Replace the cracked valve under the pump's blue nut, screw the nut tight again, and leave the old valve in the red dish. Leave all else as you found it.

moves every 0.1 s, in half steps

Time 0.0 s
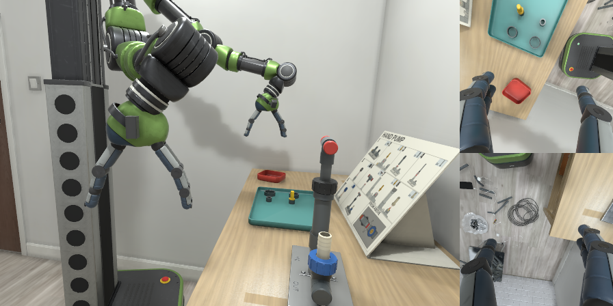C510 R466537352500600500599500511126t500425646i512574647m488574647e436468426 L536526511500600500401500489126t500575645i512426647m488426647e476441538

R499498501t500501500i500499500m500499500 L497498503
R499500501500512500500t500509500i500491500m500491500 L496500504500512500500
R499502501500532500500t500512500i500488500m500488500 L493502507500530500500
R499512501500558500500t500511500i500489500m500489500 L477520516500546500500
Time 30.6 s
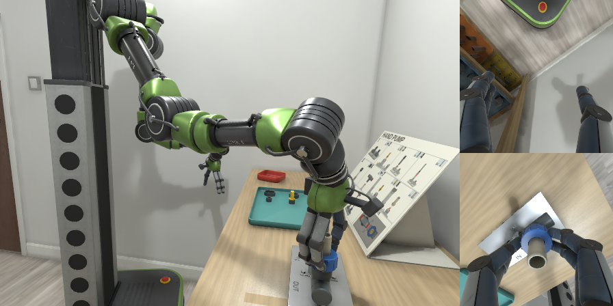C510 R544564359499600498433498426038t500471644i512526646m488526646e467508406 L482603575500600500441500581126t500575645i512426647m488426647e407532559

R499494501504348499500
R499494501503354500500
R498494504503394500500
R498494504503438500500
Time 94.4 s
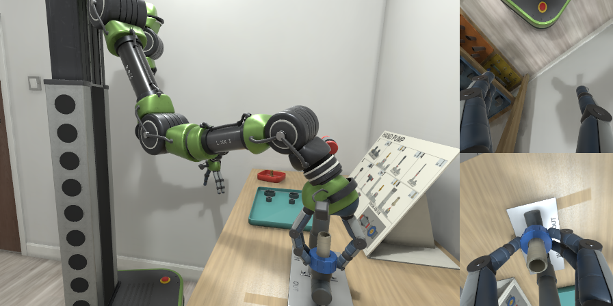C510 R544565359500600500409500541038t500470644i512525646m488526646e460519418 L482603575500600500441500581126t500575645i512426647m488426647e407532559

hold
hold
hold
R499496501500502500500t500517496i500488497m500487497
R499496501500496500500t500506499i500496499m500495499
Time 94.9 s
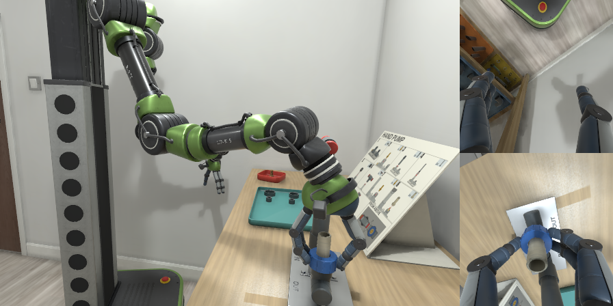C510 R544565359499600500410500543039t500470644i512526646m488527646e460519419 L482603575500600500441500581126t500575645i512426647m488426647e408532559

R497496503500458500500t500499500i500501500m500501500
R497496503500414500500t500498500i500502500m500502500
R497498503500376500500t500498500i500502500m500503500
R499498501501358499500
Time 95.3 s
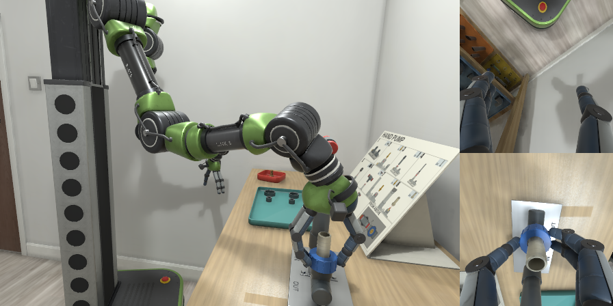C510 R543565359498600500400498499044t500467645i512528646m488529646e461517416 L482603575500600500441500581126t500575645i512426647m488426647e408532559

R500498500501352499500
R501494499503350497500
R500494500503350497500
R501494501503348497500
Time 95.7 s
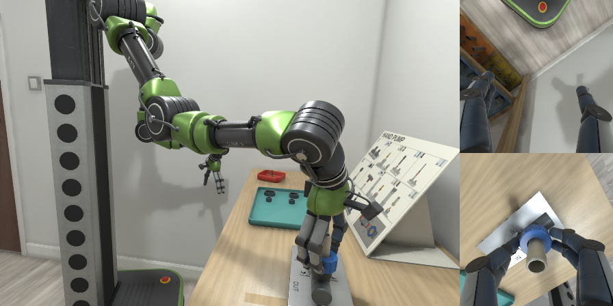C510 R544566359499600499432498427045t500467645i512529646m488530646e467508406 L482603575500600500441500581126t500575645i512426647m488426647e407532559

R500494503503348497500
R500494503503356500500t500499501i500498501m500497501
R498494504503394500500t500505500i500497500m500496500
R497494506503444500500t500514497i500491498m500490498
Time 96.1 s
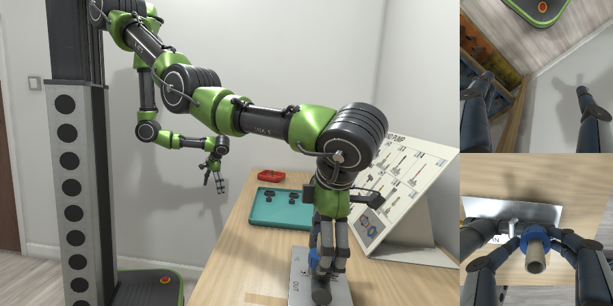C510 R544565359500600499497499400042t500468645i512527646m488528647e479492398 L482603575500600500441500581126t500575645i512426647m488426647e407532559

R497494506503518500500t500523493i500484495m500484495
R497496503500580500500t500523492i500483495m500483495
R496496501500622500500t500523492i500482495m500481494
R494494503500642497500t500523493
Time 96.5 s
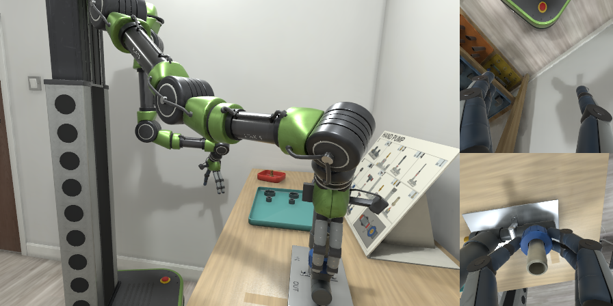C510 R544566359499600499460498409038t500470644i512525646m488526646e475498400 L482603575500600500441500581126t500575645i512426647m488426647e407532559

R494494503500650497500
R496494504500652497500
R496494504500652497500
R497494506500652497500
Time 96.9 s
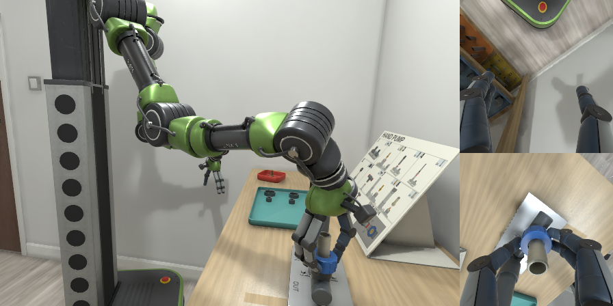C510 R544566359498600499406498467038t500470644i512525646m488526646e465512409 L482603575500600500441500581126t500575645i512426647m488426647e407532559

R497494506499652496500
R498494504497646494500t500517495i500488496m500487496
R500494506497608494500t500506499i500496499m500496499
R501494504497558494500t500499500i500501500m500501500
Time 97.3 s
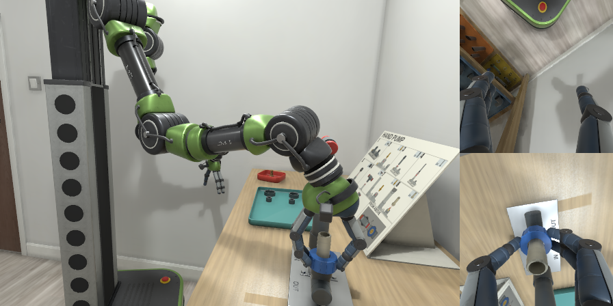C510 R543566359499600500407499537039t500469645i512525646m488527646e460518418 L482603575500600500441500581126t500575645i512426647m488426647e407532559

R501494504499484499500t500498500i500502500m500502500
R500496503500422500500t500498500i500503500m500503500
R499496501500380500500
R500496500500360497500t500499500
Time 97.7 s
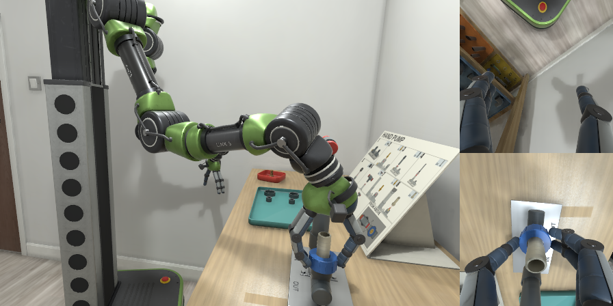C510 R543566359498600500400498499045t500466645i512528646m488529646e461517416 L482603575500600500441500581126t500575645i512426647m488426647e407532559

R500496500502352496500
R501494501502350496500
R500494500503350497500i500502500m500502500
R501494501501350499500t500501500i500503500
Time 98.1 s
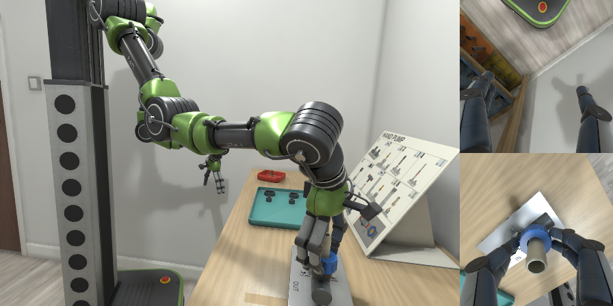C510 R543566359499600499432498427046t500466645i512529646m488530646e467509407 L482603575500600500441500581126t500575645i512426647m488426647e407532559

R501494501503350500500i500504500m500502500
R501494504503356500500t500503500i500497500m500496500
R500494506503392500500t500499500i500499500m500499500
R497494506503442500500t500505500i500496500m500496500
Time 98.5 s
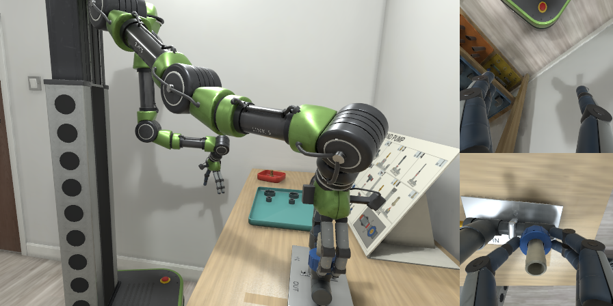C510 R544566359500600499497499400045t500467645i512529646m488529646e479492398 L482603575500600500441500581126t500575645i512426647m488426647e407532559

R496494504503516500500t500513497i500491498m500491498
R496496501500580500500t500523494i500484496m500484496
R496496501500622500500t500522493i500484496m500483495
R496496501499642499500t500523493i500483496m500482495
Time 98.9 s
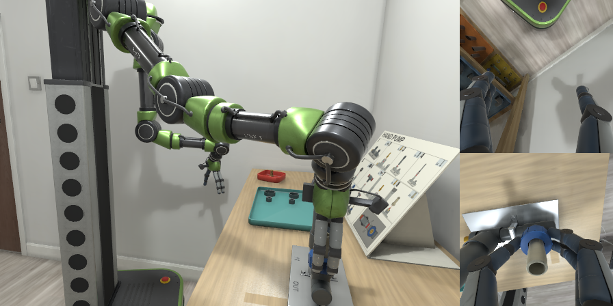C510 R544566359499600499460498408038t500471644i512525646m488527646e475498400 L482603575500600500441500581126t500575645i512426647m488426647e407532559

R496496504500650497500m500482495
R496496504500652497500
R496496504502654496500
R497496506499652496500
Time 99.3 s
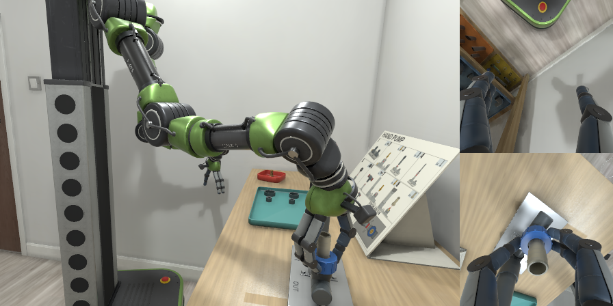C510 R544566359498600500406498467038t500470644i512525646m488526646e465512409 L482603575500600500441500581126t500575645i512426647m488426647e407532559

R497496506499652496500
R498496504499644496500
R500496506497606494500
R501494504497562494500t500522493i500486495m500484495
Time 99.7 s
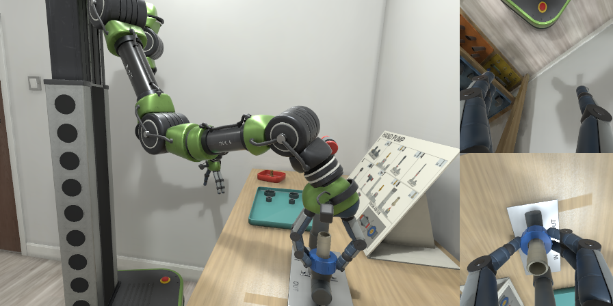C510 R543566359499600500407499536038t500470645i512525646m488526646e460518418 L482603575500600500441500581126t500575645i512426647m488426647e407532559

R501494504497528497500
hold
hold
R500494503
Rt500518495i500488497m500487497
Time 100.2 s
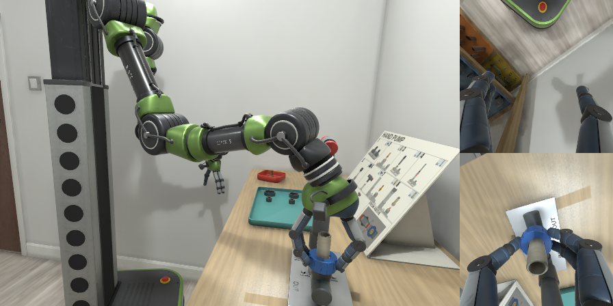C510 R544566359499600500410499543038t500470645i512525646m488527646e460519419 L482603575500600500441500581126t500575645i512426647m488426647e407532559

R500494503499502499500t500506499i500496499m500495499
R500494503499496499500t500499500i500501500m500501500
R498496504500458500500t500498500i500502500m500502500
R498496504500414500500t500497500i500503500m500503500
R499496501501376499500i500502500
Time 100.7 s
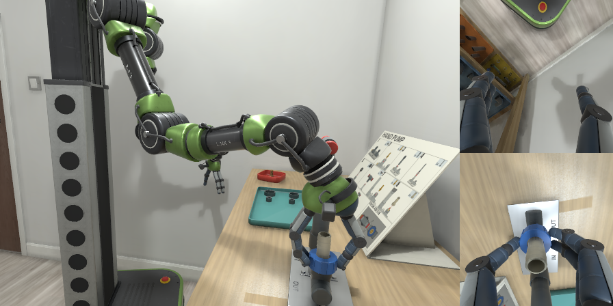C510 R543566359498600500402498518044t500467645i512528646m488529646e460518418 L482603575500600500441500581126t500575645i512426647m488426647e407532559

R500496500501358499500
R500496500503352497500
R503496500503350497500
R501494501503350497500
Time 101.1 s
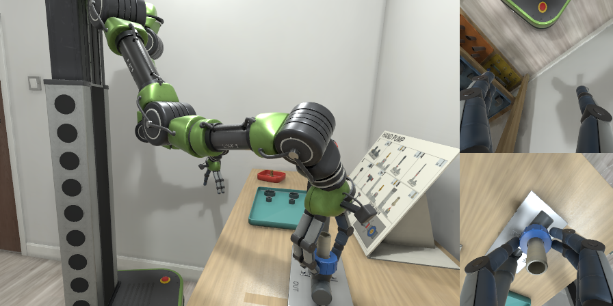C510 R543566359498600499418498442046t500466645i512529646m488530646e465511409 L482603575500600500441500581126t500575645i512426647m488426647e407532559

R501494501503348497500t500501500i500502500m500501500
R500494503503348497500i500503500m500502500
R500494503503356500500t500503500i500497500m500496500
R498494504503394500500t500500501i500500501m500499500
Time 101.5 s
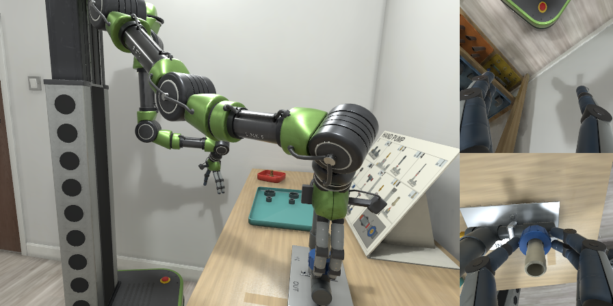C510 R544566358500600498485498401045t500467645i512529646m488530646e476496399 L482603575500600500441500581126t500575645i512426647m488426647e407532559

R497492506503444500500t500506499i500495499m500495499
R496494504503518500500t500514497i500490498m500491498
R497496503500580500500t500522493i500484495m500484496
R496496501500622500500t500521493i500485496m500484496
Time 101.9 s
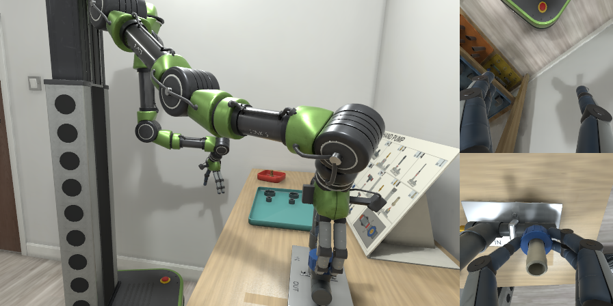C510 R544566359499600499477499403039t500470644i512526646m488527646e478494398 L482603575500600500441500581126t500575645i512426647m488426647e407532559

R496496501499642499500t500523492i500483495m500482495
R496496504500648497500t500523493i500484496
R496496504500652497500
R496496504502652496500m500482495
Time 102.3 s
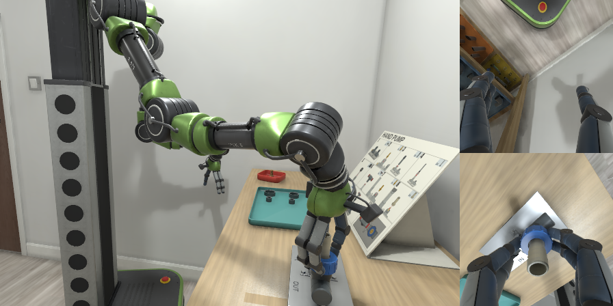C510 R544566359498600499414498448038t500471644i512525646m488527646e467509407 L482603575500600500441500581126t500575645i512426647m488426647e407532559

R496496504500652497500
R497496506499652496500
R498496504499646496500t500518495i500488497m500487497
R498496504497608494500t500506499i500496499m500496499
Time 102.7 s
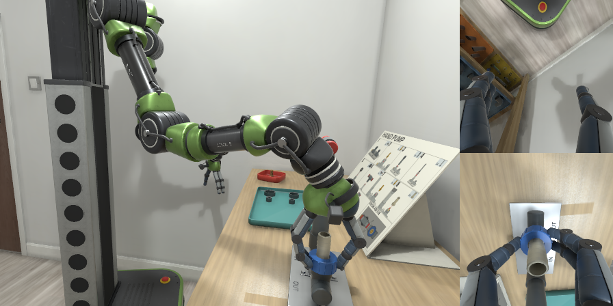C510 R544566359498600501403498526038t500470645i512525646m488526646e461517416 L482603575500600500441500581126t500575645i512426647m488426647e407532559

R498494504496558496500t500499500i500501500m500501500
R498496504497484497500t500498500i500502500m500502500
R500496503500422500500t500498500i500503500m500503500
R499498501500380500500
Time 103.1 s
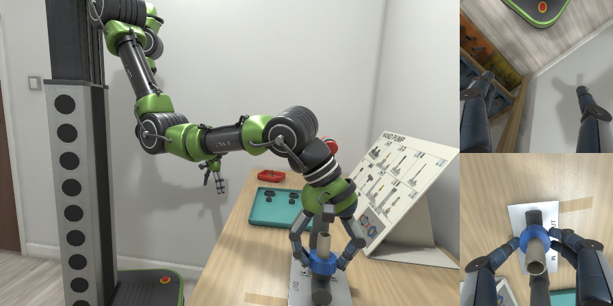C510 R543566359498600500402498518044t500467645i512528646m488529646e460518418 L482603575500600500441500581126t500575645i512426647m488426647e407532559

R500496500500360500500
R500496500500352497500
R503494500503350497500t500501499
R501494501503350497500
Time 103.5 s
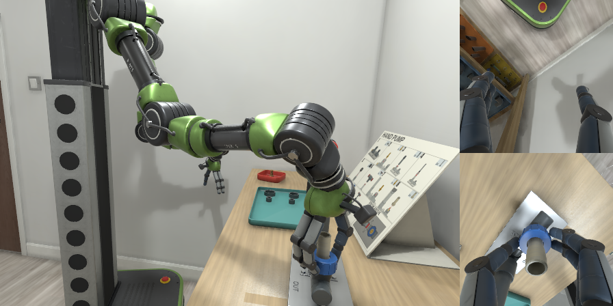C510 R543566359498600499418498442045t500467644i512529646m488530646e465511409 L482603575500600500441500581126t500575645i512426647m488426647e407532559

R501494501503350497500
R500494503504350499500
R500494503503356500500t500502501i500498500m500497500
R500492506503392500500t500500501i500499500m500499500
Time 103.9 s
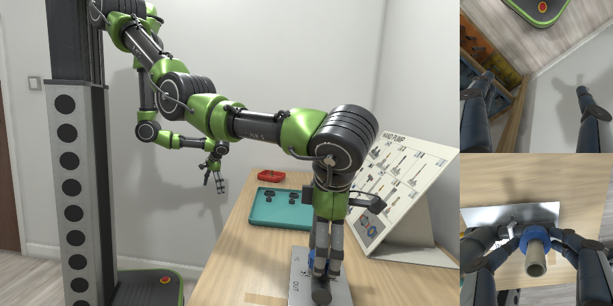C510 R544566358500600498485498401044t500467645i512528646m488529646e476496399 L482603575500600500441500581126t500575645i512426647m488426647e407532559

R497492506503442500500t500508499i500494499m500494499
R496494504503516500500t500516496i500488497m500488497
R497496503500580500500t500524493i500482495m500482495
R496496501500622500500t500521493
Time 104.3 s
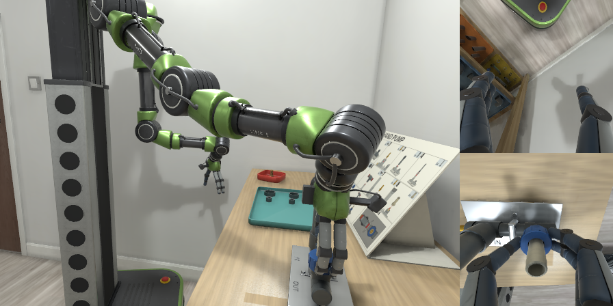C510 R544566359499600499477499403038t500470644i512525646m488526646e478493398 L482603575500600500441500581126t500575645i512426647m488426647e407532559

R496496501499642499500t500522493i500482495m500482495
R496496504500650497500i500483495
R496496504500652497500
R497496506500652497500
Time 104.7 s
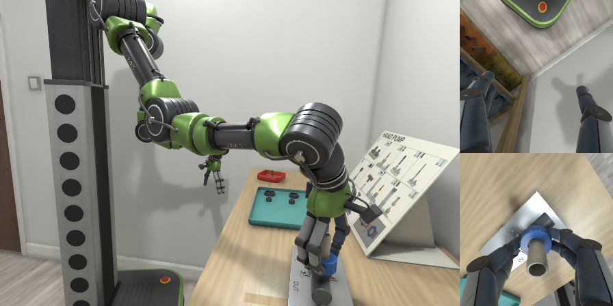C510 R544566359498600499414498448038t500470644i512525646m488526646e467509407 L482603575500600500441500581126t500575645i512426647m488426647e407532559

R497496506499652496500
R498496504499652496500
R498496504497646494500
R501496504497606494500
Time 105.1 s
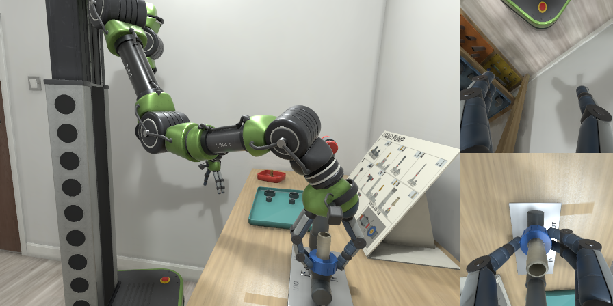C510 R543566359498600501403498526038t500470644i512525646m488526646e460517416 L482603575500600500441500581126t500575645i512426647m488426647e407532559

R500496503496562496500
hold
R500496503
hold
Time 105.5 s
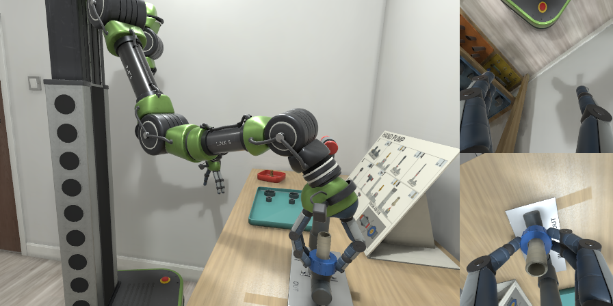C510 R543566359500600500409500542037t500470644i512524646m488526646e459519419 L482603574500600500441500581126t500575645i512426647m488426647e407532559

hold
Rt500517496i500488497m500487497
Rt500506499i500496499m500495499
Rt500499500i500501500m500501500
R500496503t500498500i500502500m500502500
Rt500497500i500503500m500503500
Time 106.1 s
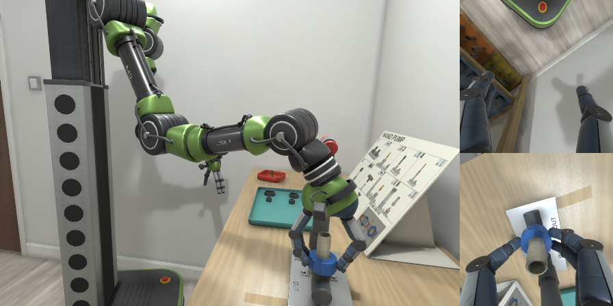C510 R544566359500600499409500542042t500468644i512527646m488528646e460519419 L482603575500600500441500581126t500575645i512426647m488426647e408532559

Rt500496500i500503500m500504500
Rt500495500i500507500m500506500
Rt500498501i500507500
Rt500499501i500505500
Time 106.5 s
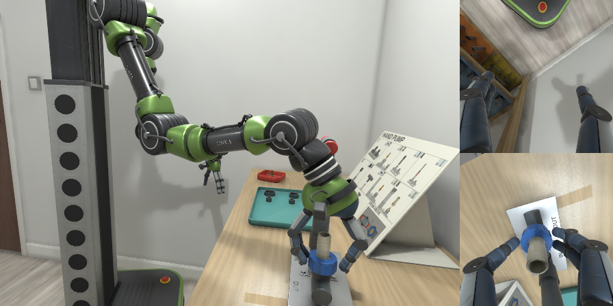C510 R544566359500600499410500543052t500464645i512534646m488533646e460519419 L482603575500600500441500581126t500575645i512426647m488426647e408532559

hold
R499494501t500496500i500505500m500505500
R497474500t500492500i500508500m500509500
R494450497t500492500
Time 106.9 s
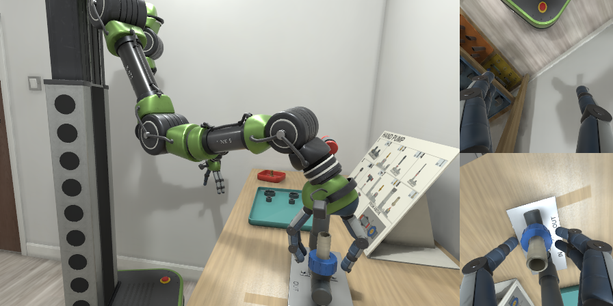C510 R544564359500600499410500543062t500460645i512539646m488539646e460519419 L482603575500600500441500581126t500575645i512426647m488426647e408532559

R487430477500496500500
R478422455501490501500
R469424431501486501500
R461430416500482500500
